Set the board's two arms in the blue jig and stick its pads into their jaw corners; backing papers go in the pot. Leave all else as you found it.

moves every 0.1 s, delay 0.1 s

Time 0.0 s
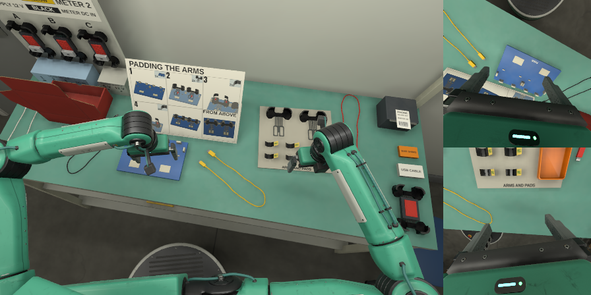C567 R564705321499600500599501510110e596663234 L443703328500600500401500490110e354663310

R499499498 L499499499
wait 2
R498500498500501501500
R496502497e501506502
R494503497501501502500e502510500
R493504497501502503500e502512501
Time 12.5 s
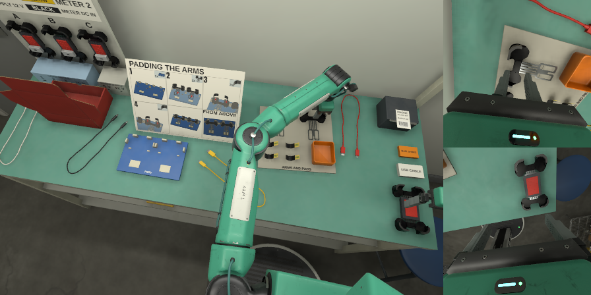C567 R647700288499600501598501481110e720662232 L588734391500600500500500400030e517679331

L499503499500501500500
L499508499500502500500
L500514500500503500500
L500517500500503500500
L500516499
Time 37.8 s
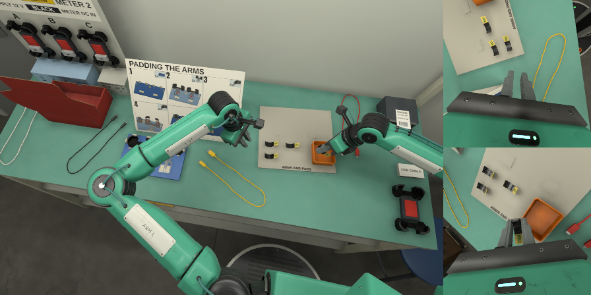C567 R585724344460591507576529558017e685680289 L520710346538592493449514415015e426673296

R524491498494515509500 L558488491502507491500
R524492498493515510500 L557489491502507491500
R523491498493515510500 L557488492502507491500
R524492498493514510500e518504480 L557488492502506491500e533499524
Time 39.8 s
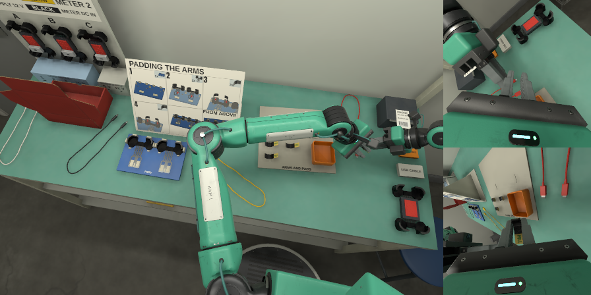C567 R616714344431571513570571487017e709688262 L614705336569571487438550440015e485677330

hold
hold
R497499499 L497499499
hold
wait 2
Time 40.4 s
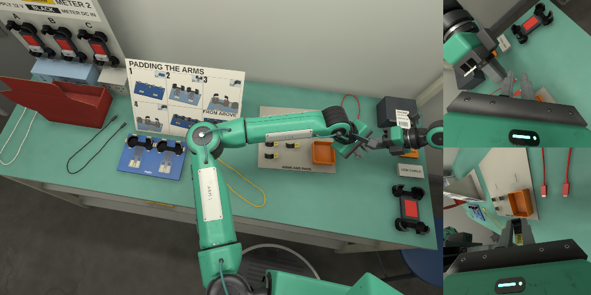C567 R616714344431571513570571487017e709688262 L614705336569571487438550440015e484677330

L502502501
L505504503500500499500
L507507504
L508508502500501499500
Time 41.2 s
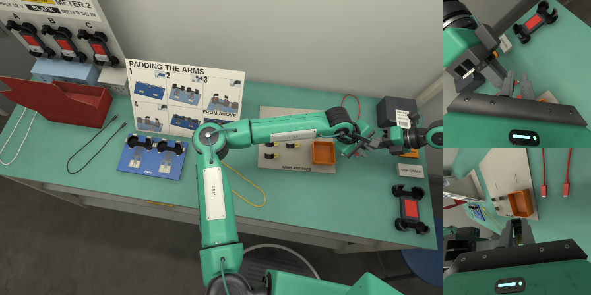C567 R616714344431571513570571487017e709688262 L618709338570570486438551441015e489680331

hold
L498499499500500500485
hold
hold
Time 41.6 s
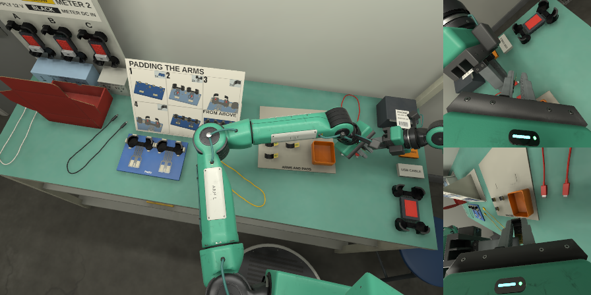C567 R616714344431571513570571487017e709688262 L619709337570570486438551441005e489680331

hold
hold
L497500498
L495502497
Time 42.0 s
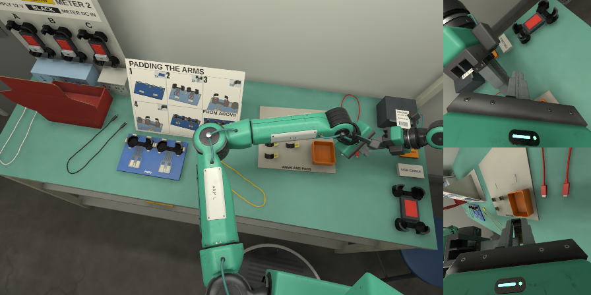C567 R616714344431571513570571487017e709688262 L619709337570570486438551440000e489680331

L494504496
L492506496500500500500
L490508496
L488510496
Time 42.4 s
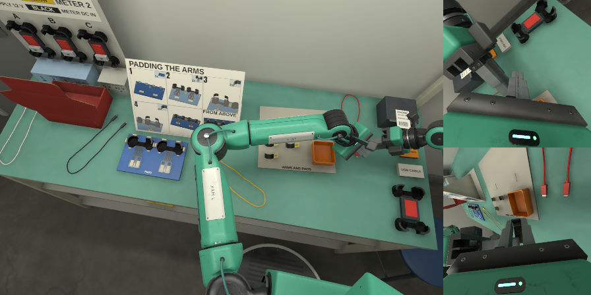C567 R616714344431571513570571487018e709688263 L617711337571570486438551441000e487681331

L487510496
L489507497
L494504498
hold
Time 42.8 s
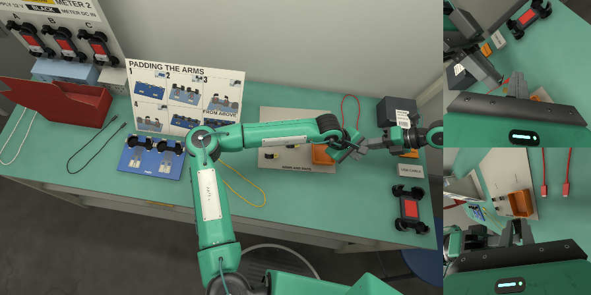C567 R616714344431571513570571487017e709688262 L612715335570570486438551441000e482683330

hold
hold
L497501501500499502500
L493503502499498504500
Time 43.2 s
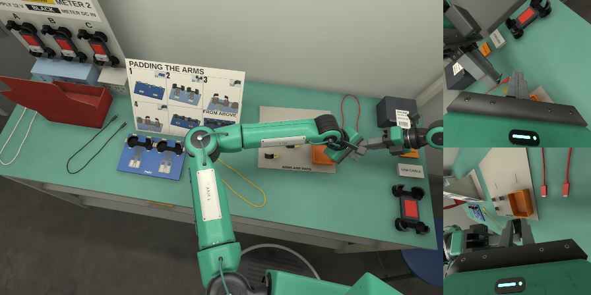C567 R616714344431571513570571487017e709688262 L612716335570570486438551441000e482684330

L489507505498496507500
L485511508497494511500e501487500
L482514510497492514500
L480514511497491515500
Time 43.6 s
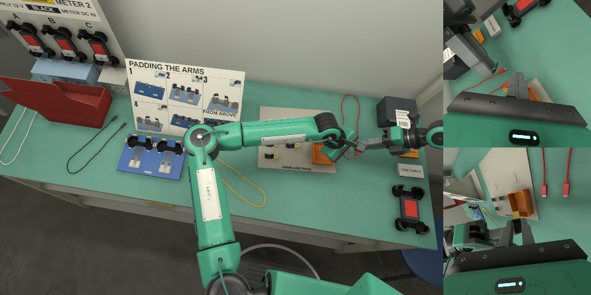C567 R616714344431571513570571487017e709688262 L607719338562578488436540434000e482680330

L479515511497491515500
L479515512498491515500
L480516510498490515500
L482515509499491514500
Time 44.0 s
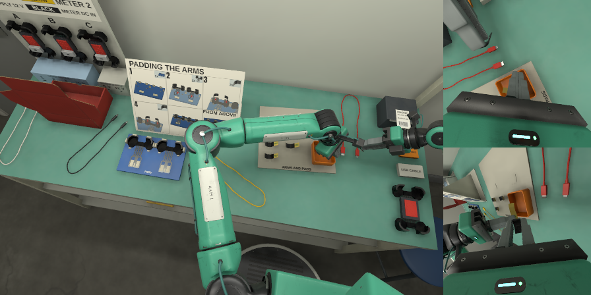C567 R616714344431571513570571487017e709688262 L599726343545589491439524424000e483675330

L487518506499494510500
L491522504500497506500
L495520502500498502500
L498515500500499500514
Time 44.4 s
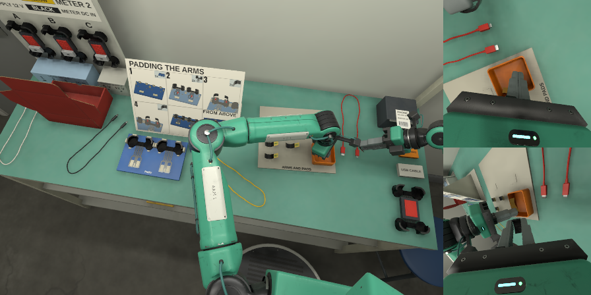C567 R616714344431571513570571487017e709688262 L594735346534594493443515419000e485674330

L499507499
hold
L499499499
L499498499
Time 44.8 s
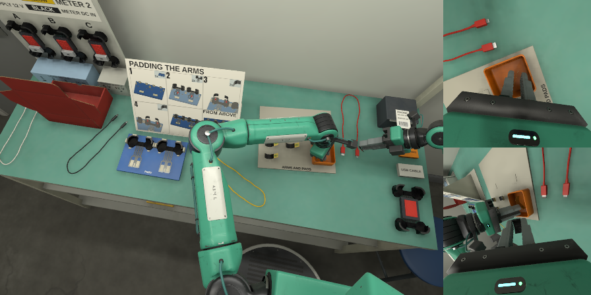C567 R616714344431571513570571487017e709687262 L594738346534594493443515419014e485676330

L499493499
L500486499
L502478500500499499500
L505473500499497497535e501489499
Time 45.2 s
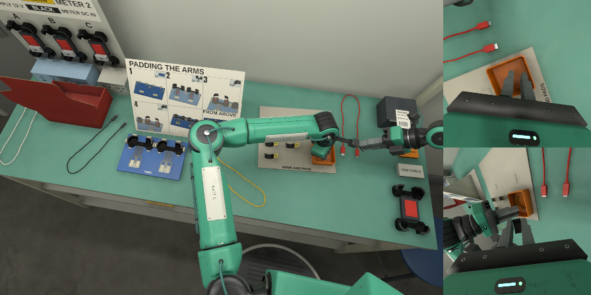C567 R616714344431571513570571487017e709688262 L594734346534594493444515419014e485675330

L508475500496493494500
L511478500493490490500
L514481500491488488500
L515481500490488488500
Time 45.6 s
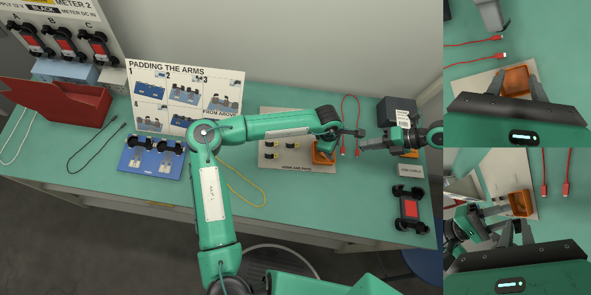C567 R616714344431571513570571487017e709688262 L598724346545589491455515412049e484672330

L516481499490488488500
L516481499490489488500
L515481499489490489500
L515482500489491489500
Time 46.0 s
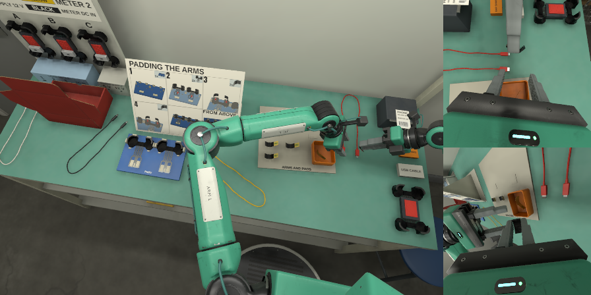C567 R616714344431571513570571487017e709688262 L605717346561578488472507404049e482676330

L516484499492493492500
L516485497495495495500
L515488496
L512491496
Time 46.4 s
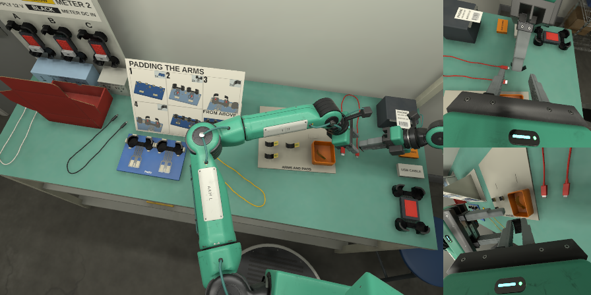C567 R616714344431571513570571487017e709688262 L612710346570570486481499402049e484678330

L507494497
hold
hold
hold
L500502499502501499500
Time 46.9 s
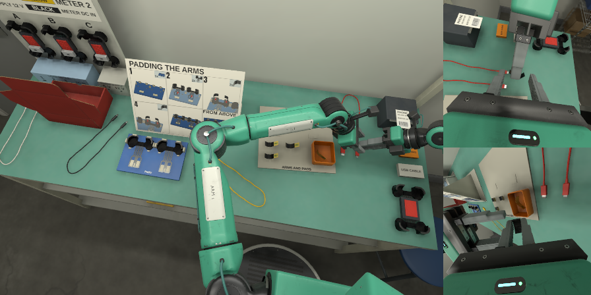C567 R616714344431571513570571487017e709688262 L615709346570570486481499402049e487677330

L501505499503502499497
L502506498502502499500
L503505498501501500497
L502503498500501500500
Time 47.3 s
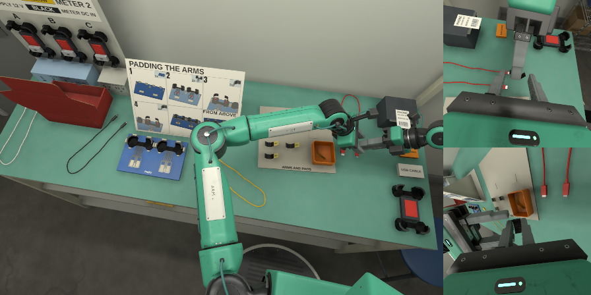C567 R616714344431571513570571487017e709688262 L616711346570570487479502402046e487678331

hold
L499499499
L499498499500500500497
hold
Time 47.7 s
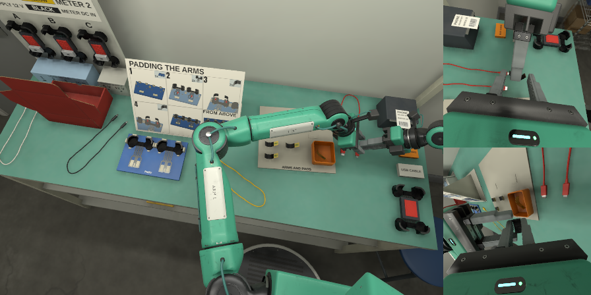C567 R616714344431571513570571487017e709688262 L617712345570570486478502402043e488679331

L499499499500500500497
hold
L499499499500500500497
hold
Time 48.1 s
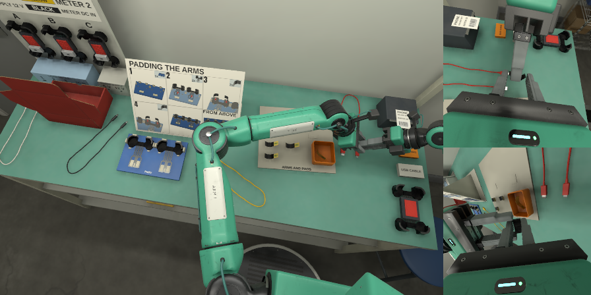C567 R616714344431571513570571487017e709688262 L617711345570570486478502402037e488679331

L499499499500499499497
hold
L498499500500500500500
L499499500500500500497
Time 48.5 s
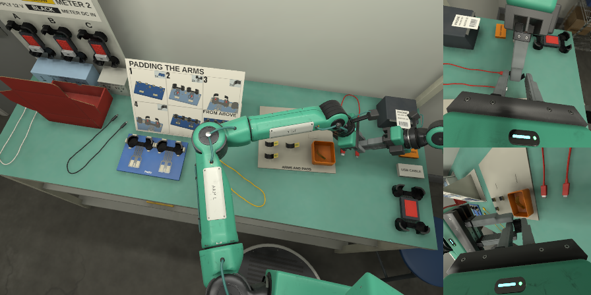C567 R616714344431571513570571487017e709688262 L617711345571569486479502402033e488679331

hold
L499499499501500500500
hold
R499499499500500500511
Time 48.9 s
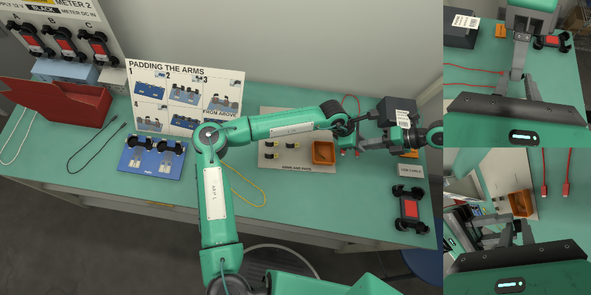C567 R616714345431571513570571487017e709688262 L617711345570570486479502402032e488679331

hold
L499499499500500500497
hold
R499498499 L498500499
R503495498 L494503500
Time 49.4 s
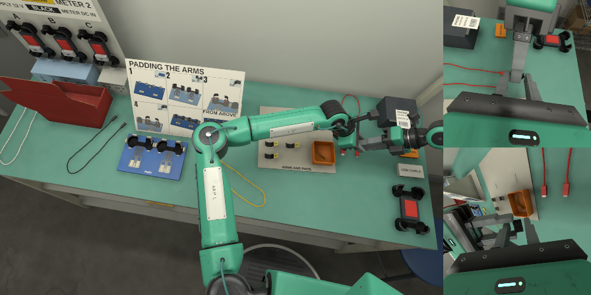C567 R616714344431571513570571487028e709688262 L617711345570570486479502402030e488679331

R507490497 L489505502e492501499
R513484496 L480501503501501501497e486499498
R517480495 L471494504502502502500
R515482495 L459492505504503504500
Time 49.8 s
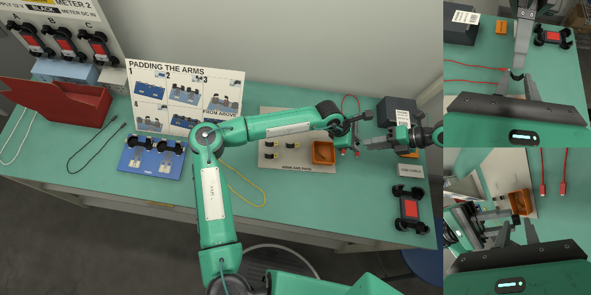C567 R619710344431571513570571487028e710687261 L613713346570570486478503402029e484678330

R510487497500500500506 L449494506505504505500
R501494499501498499500 L444498506505504505500
R494499501503497497500 L442501506505504505500
R487503502505494495500e493495512 L442503505505505506500e461496485
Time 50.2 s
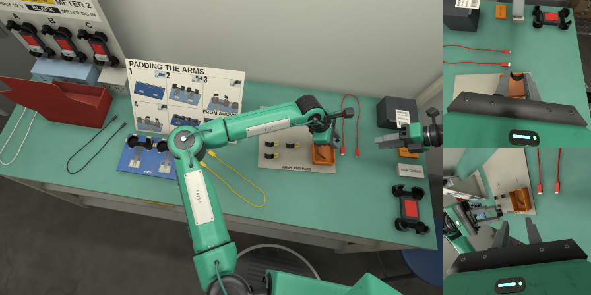C567 R624705343431571513570570488034e711685258 L593711348565575488473507404028e469677326

R482504503507490493500 L442503504504505506500
R479505505509488491500 L442502504504505506500
R478507505509487489500 L441502505504505506500
R477506505509486489500 L442503505504505506500
